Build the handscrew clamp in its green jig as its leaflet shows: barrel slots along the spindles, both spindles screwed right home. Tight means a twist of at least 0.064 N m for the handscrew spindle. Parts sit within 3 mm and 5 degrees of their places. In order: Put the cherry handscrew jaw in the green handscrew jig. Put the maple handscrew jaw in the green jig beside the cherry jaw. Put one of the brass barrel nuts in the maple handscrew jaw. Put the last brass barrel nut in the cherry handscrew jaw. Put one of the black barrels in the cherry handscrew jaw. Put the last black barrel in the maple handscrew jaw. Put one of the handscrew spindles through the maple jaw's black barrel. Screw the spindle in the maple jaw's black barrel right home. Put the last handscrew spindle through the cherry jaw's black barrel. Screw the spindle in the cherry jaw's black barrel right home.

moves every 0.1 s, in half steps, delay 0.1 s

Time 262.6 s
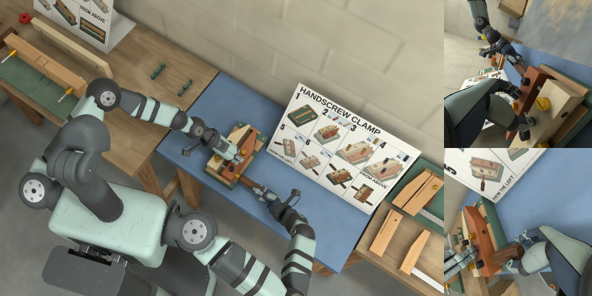C566 R532829361417501556517596523024t511521604i520558605m505557605r492534552e549769270 L510820388523594526418505557048t513491604i520430606m506430605r492466555e424732393

R497498501432500547500t502506499m500498499 Lt502500500
R499498502451500534500t501501500i500499500m500501500r500500501
R499498502482500512500t501498500i500501500m500502500
R498498499530500480500t502498500m500502500
R498498499570500452500i500501500m500502500 Li500500499
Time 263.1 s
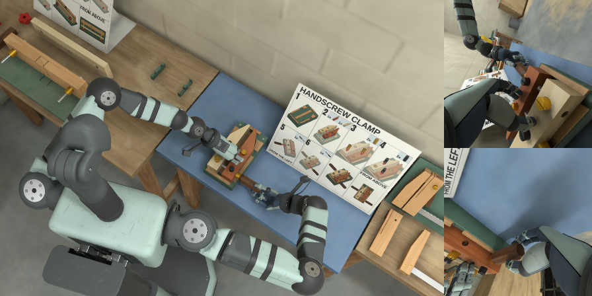C566 R532829361417501556491598484025t509520604i520559605m505557605r492534552e554767279 L510820388523594526418505556048t513491604i520430605m506430605r492466555e424732393

R499498497589500438500t501499500i500501500m500502500
R499498497594500436500t501497500i500503500m500504500 Lt501500500
R500498500594500436500t501496500i500504500m500505500e435550433
R500498500594500436500i500504500
R498498499593500435500i500502500r500500501 Li500500501
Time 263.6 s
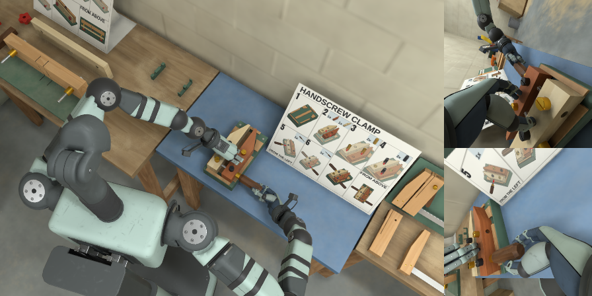C566 R532828361417501556541569559032t512517604i520563605m505562605r492534552e538778259 L510820388523594526418505556048t513491604i520430604m506430605r492466555e424732393

R499500497589500438500t501498500r500500502
R499500497561500458500t501499501r500500503
R498500499530502480500
R496500498509502493500
Lt502499501
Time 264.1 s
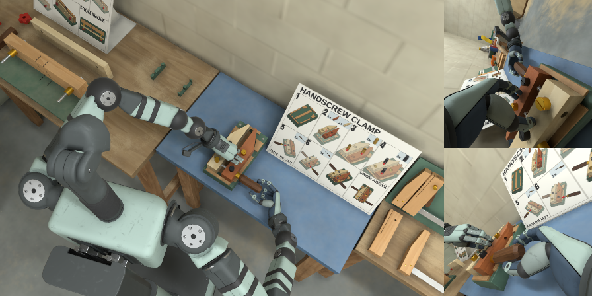C566 R532828361418501557556509582036t512515605i520564605m505564605r492534555e533788258 L510820388523594526418505556048t513491604i520430605m506430605r492466555e424732393

R498500499
R498500499500500500500
Rt500499500
R498498499
Lt502500500
hold
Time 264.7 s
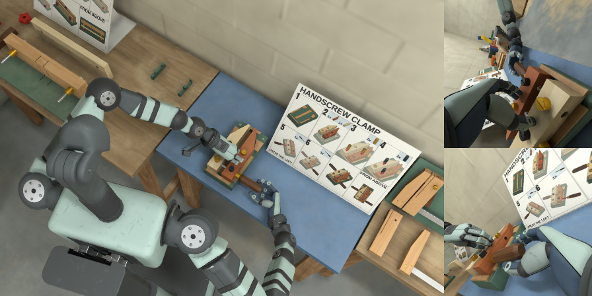C566 R532828361418501557557509582036t512515605i520564605m505564605r492534555e533788258 L510820388523594526418505556048t513491605i520431605m506430605r492466555e424732393

R501500498t500499500i500501500m500502500e498504499 L498504499
R509498493494498504500t500498500i500502500e501496498 L498486499
R519496486485500509500 L496466500500498500500
R526496479479500515500 L496450500501492498500t500500499
R531494474476500516500 L492450499500484496500t499500500
R531488474477498508500 L488456502499474493500
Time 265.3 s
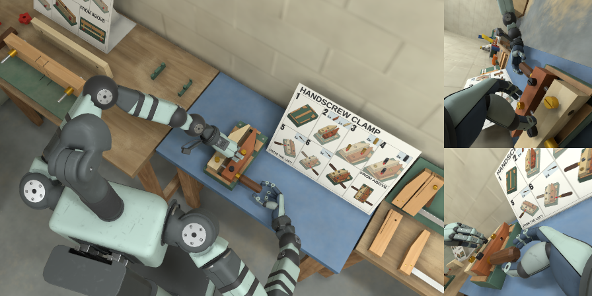C566 R537828358417501556555523580040t512513605i520566605m505565605r492534555e534783257 L509813389522594527415505553048t514491605i520430605m506430605r492466555e421725391

R526482479483496495500 L488468503499468491500t499500500
R519474486493492482500 L489472506499468491500
R512470492499492471500t500499500i500501500m500502500 L489474506499466491500t499502500i500498500m500498500
R507468494502490468500t500495500i500505500m500505500 L490474504501468492500t499506500i500494500m500494500
R505468493505490467500t500492500i500508500m500508500 L490476504503472493500t500509500i500491500m500491500
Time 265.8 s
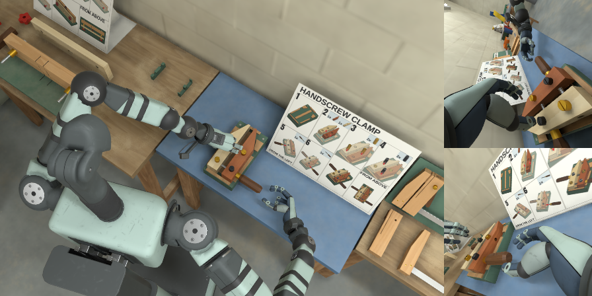C566 R543823353416517552554524580041t512512605i520566605m505566605r492534555e537772256 L507805390521592532404513526050t513492605i520429605m506429605r492466555e418718389

R505470493504492469500t500489500i500510500m500510500 L490480502502478494500t500511500i500489500m500489500
R505472493504492471500t500488500i500511500m500511500 L493486501502484496500t500511500i500489500m500489500e500494494
R504478495503494477500t500488500i500511500m500511500 L496492500501492498500t500511499i500490499m500489500
R502486496503496484500t501489499i500511499m500511500 Li500494499
R501492498t501492498i500508499m500510500 Lt500504499i500497499
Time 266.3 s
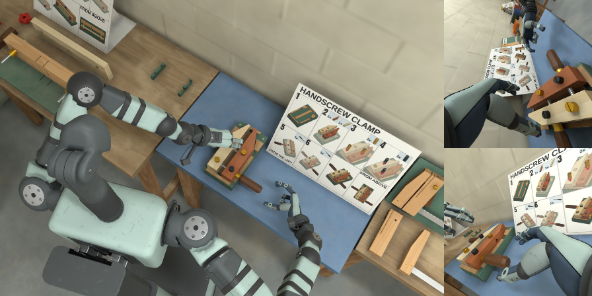C566 R545817352419537546552508585074t512496605i520583605m505582605r492534555e536766254 L506801391519591537402516512081t513508604i520413605m506413605r492466555e417716387

Rm500506500
R497498497500500500500
R496498498
hold
hold
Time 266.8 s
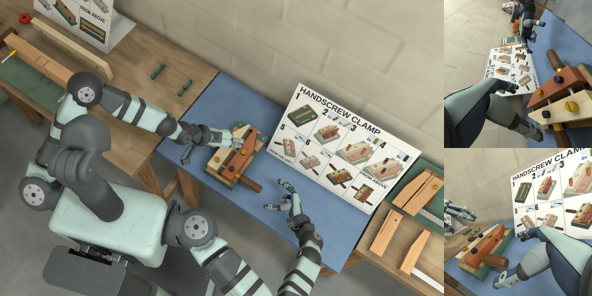C566 R545816352420538546552506585080t513490603i520589604m505589605r492534555e536765254 L506801391519591537402516512081t512510603i520411604m506411605r492466555e418716387

hold
hold
hold
hold
hold
